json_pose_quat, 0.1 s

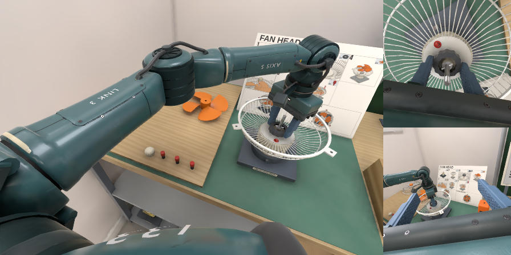R 336 -330 1255, 86 50 -7, 50 -86 8, 110. L 539 -60 986, 0 0 -100, 65 76 0, 50. Base. Head 23 45. Camera 104 31 1343, 66 28 -70, 39 -92 0
{"right": {"position": [0.336, -0.330, 1.255], "rotation": [0.150, -0.698, -0.218, -0.665], "gripper": 0.110}, "left": {"position": [0.539, -0.060, 0.986], "rotation": [0.001, 0.344, 0.939, -0.001], "gripper": 0.050}, "base": [0.000, 0.000, 0.000], "head": [0.399, 0.778]}

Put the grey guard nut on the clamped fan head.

{"left": {"position": [0.539, -0.058, 0.984], "rotation": [-0.002, 0.353, 0.936, -0.003], "gripper": 0.040}, "head": [0.398, 0.778]}
